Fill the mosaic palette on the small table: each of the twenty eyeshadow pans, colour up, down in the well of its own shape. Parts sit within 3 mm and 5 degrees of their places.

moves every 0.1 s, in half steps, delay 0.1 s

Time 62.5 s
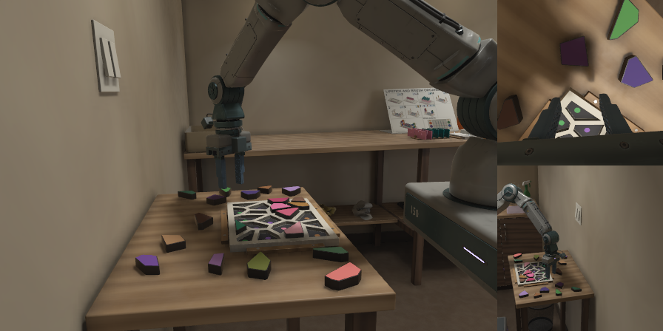C512 R483559481501600500566500575049e532455423

R460504532e479536522
R477502515502496501500
R491500507
hold
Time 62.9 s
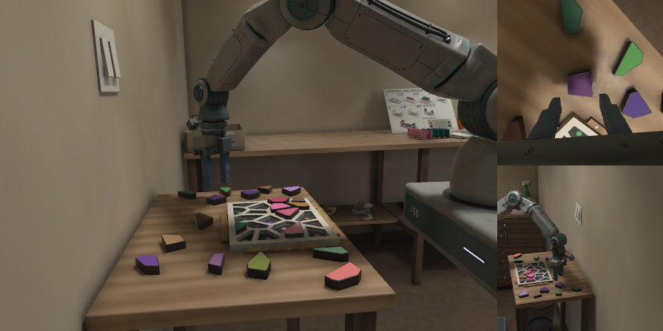C512 R478559485501600500563500578049e529460426

R500500500499500502500
hold
hold
R501508498
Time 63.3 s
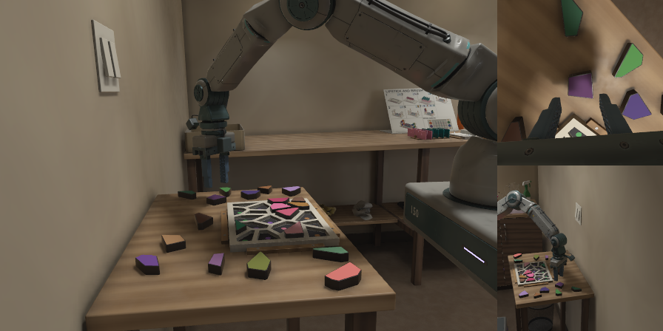C512 R478559485500600500563500578049e529460427

R500518500
R500528500
R499532502
R500530500
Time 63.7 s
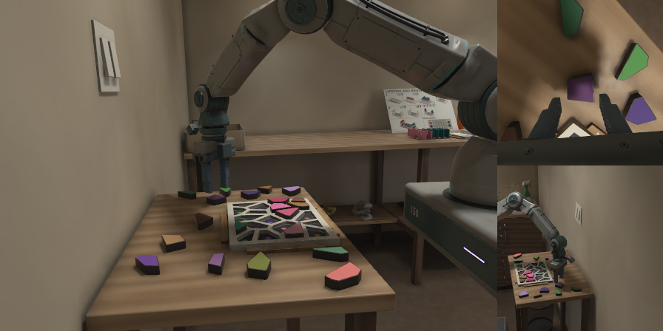C512 R477563485500600500563500578049e528462427

R500526500
R500520500
R500514500
hold
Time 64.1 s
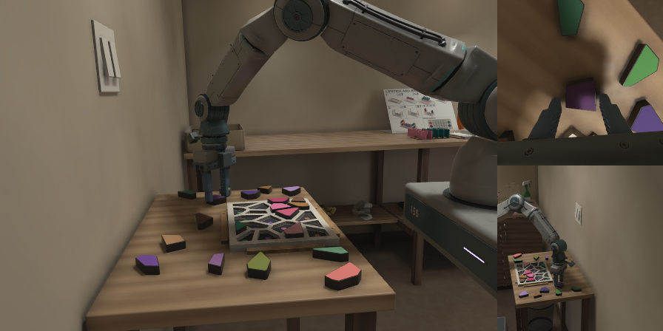C512 R477569485500600500563500578049e526465428

hold
R500500500
hold
R500500500500500500482
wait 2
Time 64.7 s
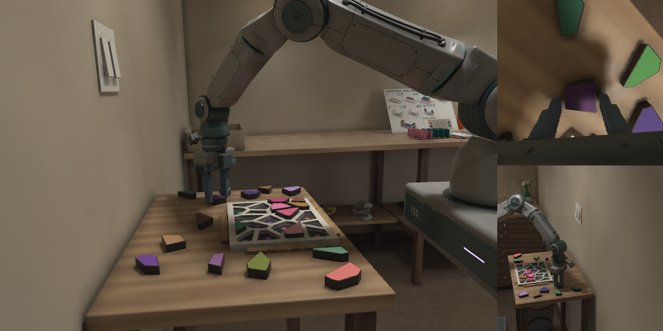C512 R477569485500600500563500578045e526465428

hold
hold
R500492500
R500482500
R503466499500498500500
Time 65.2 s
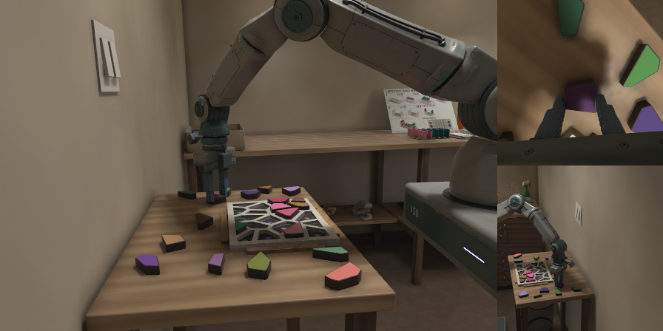C512 R477568485500600500563500578039e526465428

R507456494500492500500
R517460479500478500500
R530472460500462500500
R547484439500440500500
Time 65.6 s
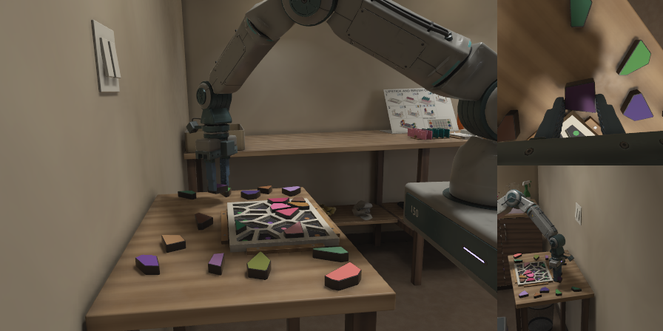C512 R480560482500600500554500584039e530459427

R558494422500424500500e545436466
R566498414500416500500
R569498411501414498500
R571498412501412498500
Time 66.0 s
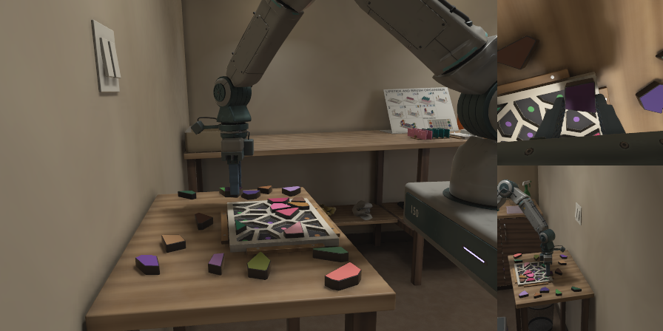C512 R493559465499600500500500600039e539445420

R569500411498412499500
R562502419498420499500
R554506433498432499500
R538516452500452500500
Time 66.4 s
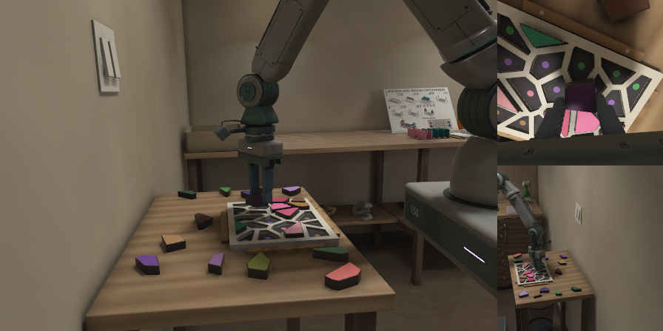C512 R506560447500600500442500582039e552434417

R522524470500472500500
R510522485500486500500
R503516497
R500508500
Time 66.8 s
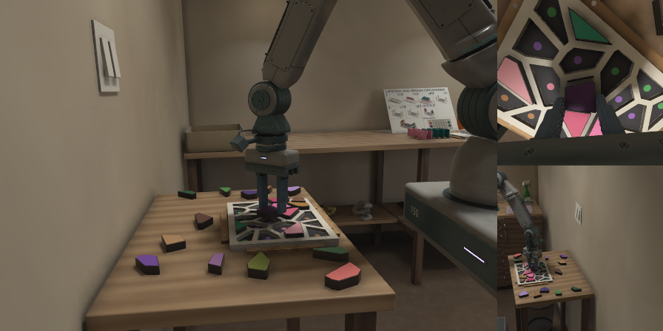C512 R511564442500600500427500569039e554433417

hold
hold
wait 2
R499502502500502500500
R501504503
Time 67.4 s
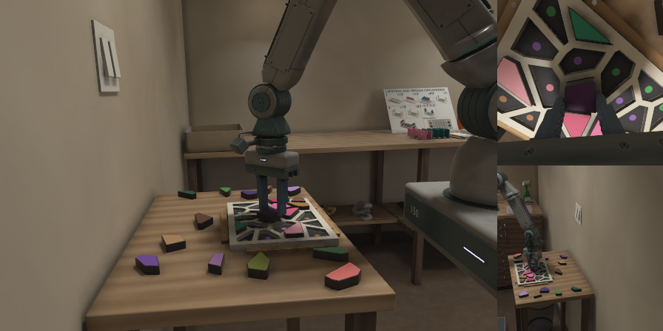C512 R511565442500600500428500569039e553433417

R502504501
R500504500
R500506500
R500508500
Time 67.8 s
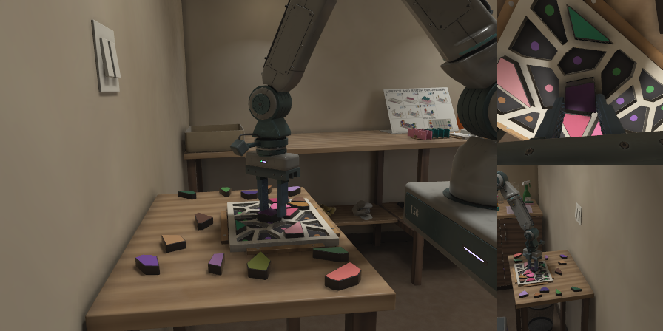C512 R511566442500600500428500570039e552434418

R500508500
R500506500
R500508500
hold
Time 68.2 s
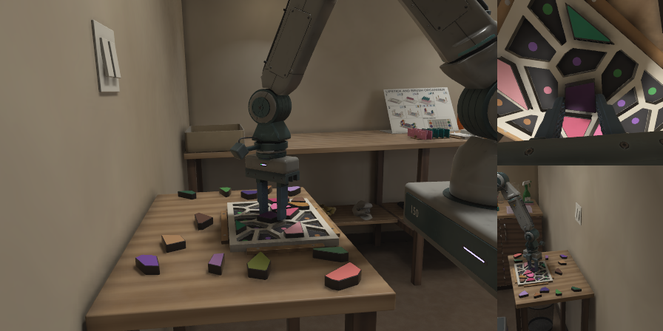C512 R511567442500600500428500570039e551435418

R500504500
R500500500
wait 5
R500500500500500500510
R500500500500500500508
hold
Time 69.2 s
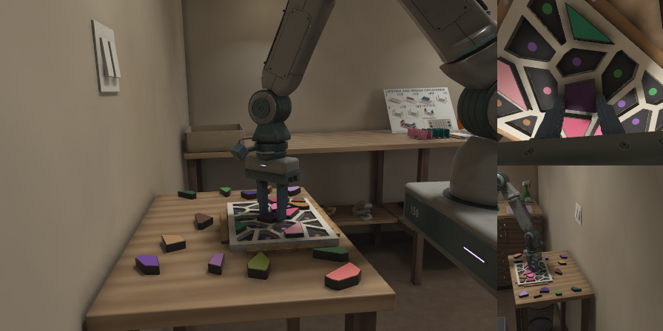C512 R511568442500600500428500570047e551435418

hold
R500496500
R500488500
R497474497
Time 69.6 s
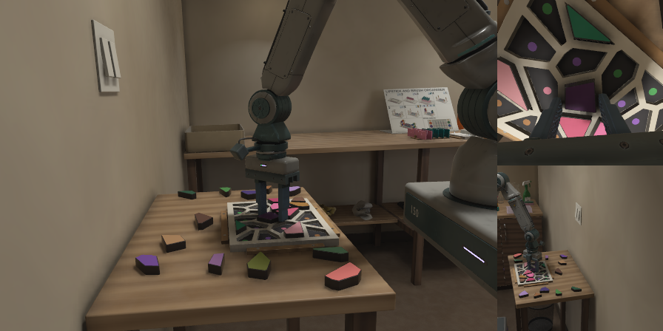C512 R511567442500600500428500570047e551435418

R492462493
R476460480500502500500
R451470460500504500500
R427482439500506500500
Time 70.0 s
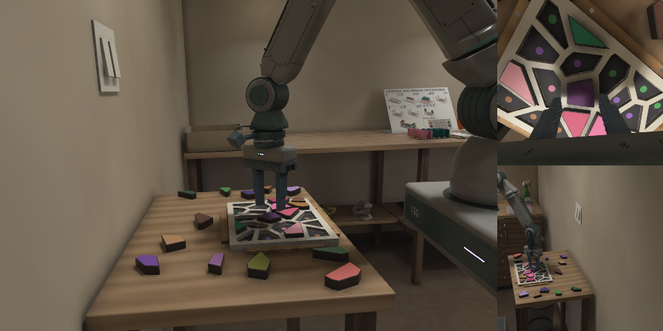C512 R508560440499600500429500570047e555432415

R410494422500508500500
R399500411500508500500
R394502407500508500500
R394500409500508500500
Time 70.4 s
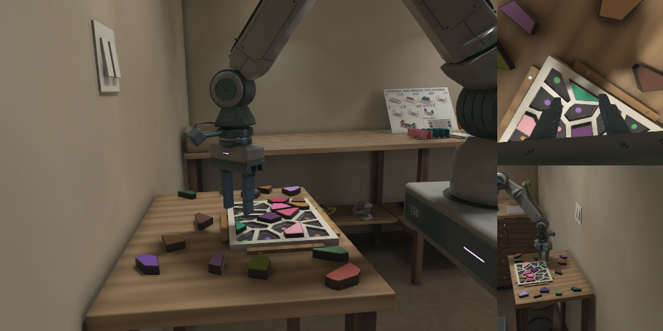C512 R490558425500600500432500574047e548437406

R394500409500508500500
R400502414498508499500e452560451
R412506423497506501500
R431506441499506502500
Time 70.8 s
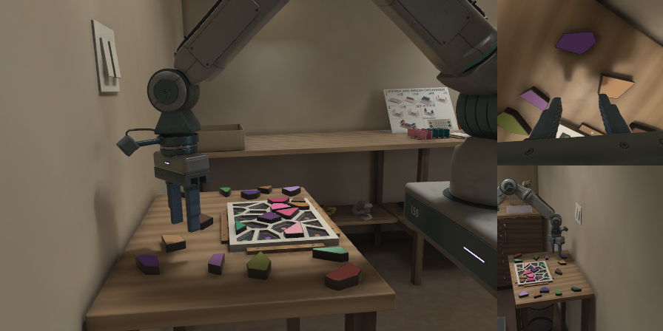C512 R467558406501600500437500578047e537449396

R454504463
R476502480
R490500492
hold
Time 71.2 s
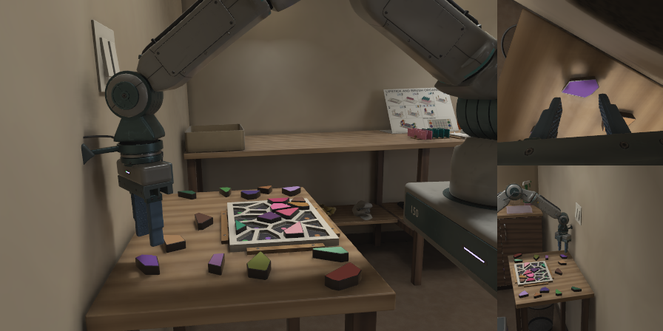C512 R456559396500600500439500579047e532457391

hold
hold
hold
R499508502500500500522
R499518502
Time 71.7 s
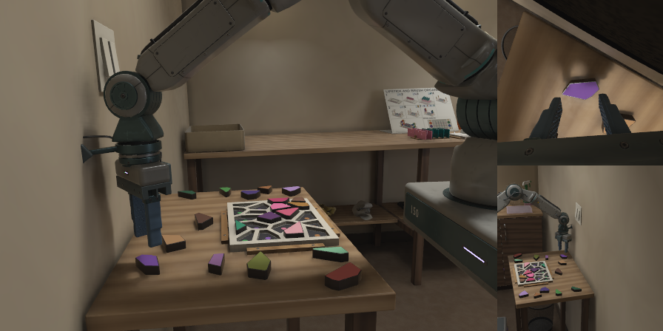C512 R456559396500600500439500579050e532457391

R500528500
R502530501
R502530501
R500526500
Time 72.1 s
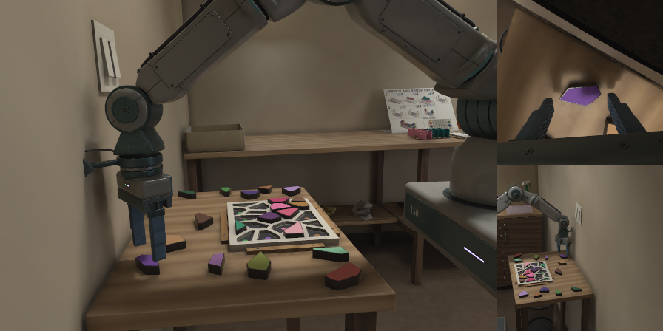C512 R456565396500600500439500579069e530459391

R500520500
R500514500
hold
R500502500
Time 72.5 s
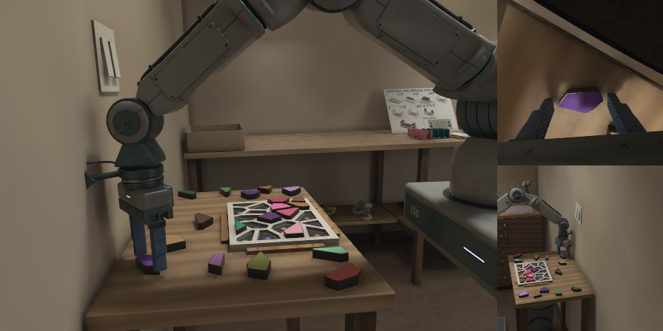C512 R456569396500600500439500579069e529462391

hold
hold
R500500500500500500482
hold
hold
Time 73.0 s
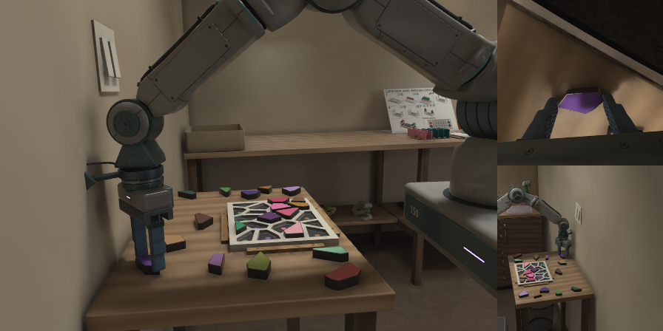C512 R456569396500600500439500579059e529462391

hold
R500496500
R500488500500500500504
R502474501500502500500
R503460503500504500500
R508458507500514500500
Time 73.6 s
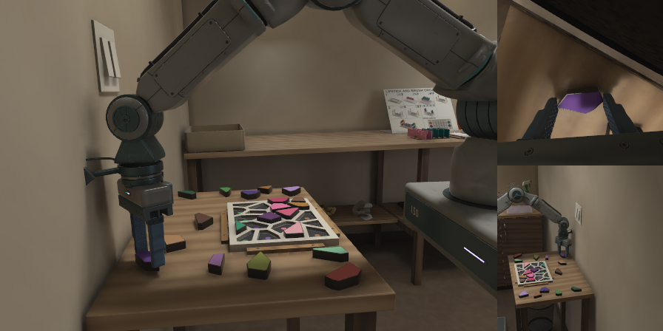C512 R456566396500600500439500580058e529460391

R516466515500530500500
R526478521500550500500
R537490532501570498500
R543498538501582498500e522478483
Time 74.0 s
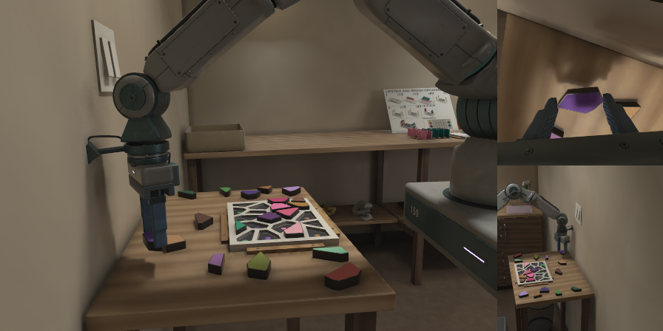C512 R459559399500600500458500591058e534455391

R547500540501588498500e522480481
R549498540500590500500e523480485
R548500542500590500500
R548500542501590498500
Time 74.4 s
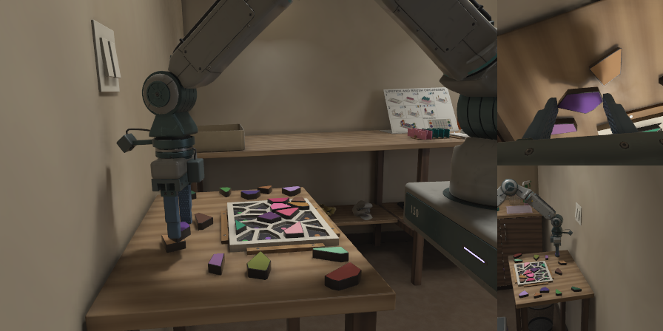C512 R469559407500600500521501598058e538450388

R546500542503590499500
R549500540503590499500
R549498540501590498500
R548498542500592500500e512494485
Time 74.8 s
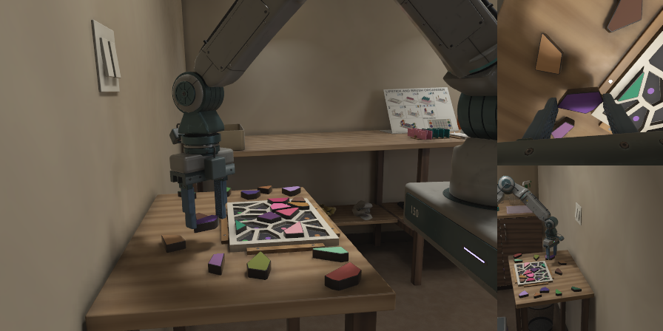C512 R480559416500600500578500563058e542447385

R546500542500592500500e509496482
R547500540501590498500
R549500540501590498500
R547502540503586499500
